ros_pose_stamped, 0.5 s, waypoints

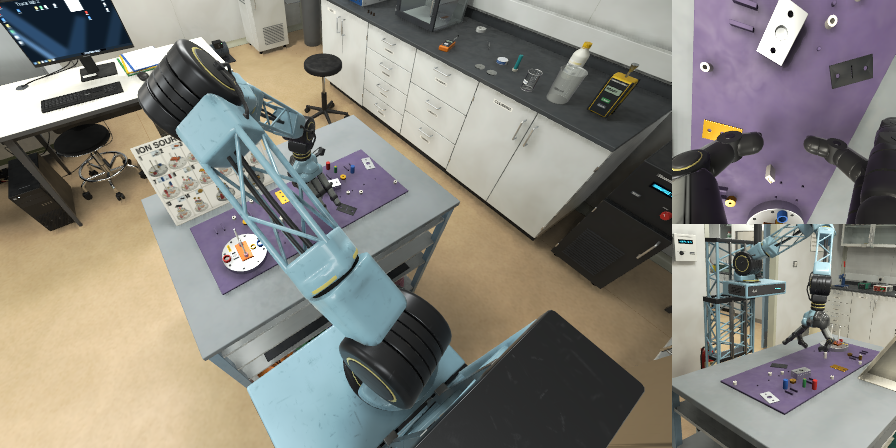R 687 -212 85, -4 -2 -100, -98 -19 4, 48, tips 0 -37 158, 30 123 159, 0 34 160, -30 125 157. Base. Camera 1 160 914, 49 -36 -80, -59 -81 0
pose: {position: {x: 0.6874, y: -0.2117, z: 0.0850}, orientation: {x: 0.772, y: -0.636, z: -0.009, w: 0.018}}
gripper: {position: 0.0481}
thumb: {thumb_x: 0.0000, thumb_y: -0.0370, thumb_z: 0.1577}
index: {index_x: 0.0303, index_y: 0.1228, index_z: 0.1588}
middle: {middle_x: 0.0000, middle_y: 0.0344, middle_z: 0.1600}
ring: {ring_x: -0.0303, ring_y: 0.1245, ring_z: 0.1572}
base: {forward: 0.0000, left: 0.0000, turn_left: 0.000}

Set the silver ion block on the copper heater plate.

pose: {position: {x: 0.7200, y: -0.3382, z: 0.0525}, orientation: {x: 0.571, y: -0.821, z: -0.001, w: 0.002}}
gripper: {position: 0.0486}
thumb: {thumb_x: 0.0000, thumb_y: -0.0369, thumb_z: 0.1576}
index: {index_x: 0.0303, index_y: 0.1252, index_z: 0.1564}
middle: {middle_x: 0.0000, middle_y: 0.0350, middle_z: 0.1598}
ring: {ring_x: -0.0303, ring_y: 0.1241, ring_z: 0.1580}
